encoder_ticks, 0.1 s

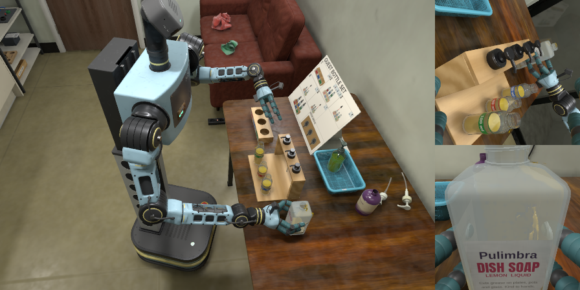R joints 0 18 -20 85 -10 0 117, 584 -162 87, 93 30 -19, 30 -95 0, 58, tips 18 -37 130, 19 37 131, -19 37 131, -19 -37 131. L joints -19 29 18 118 -92 68 -91, 434 232 206, 51 -75 -42, -20 -59 78, 112, tips 19 66 131, 19 -66 131, -19 -66 131, -19 66 131. Torso joints 711. Base. Camera 426 -781 1132, -15 64 -75, 97 23 0
2044,2249,1821,3014,1936,2051,3376,58,18,-37,130,19,37,131,-19,37,131,-19,-37,131,1834,2375,2256,3393,1003,2817,1015,112,19,66,131,19,-66,131,-19,-66,131,-19,66,131,711,0,0,2048

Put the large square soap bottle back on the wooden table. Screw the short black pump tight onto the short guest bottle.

2046,2243,1822,2998,1935,2063,3372,43,18,-3,120,19,-12,110,-19,-12,110,-19,11,111,1834,2375,2256,3393,1003,2817,1014,112,19,66,131,19,-66,131,-19,-66,131,-19,66,131,711,0,0,2048
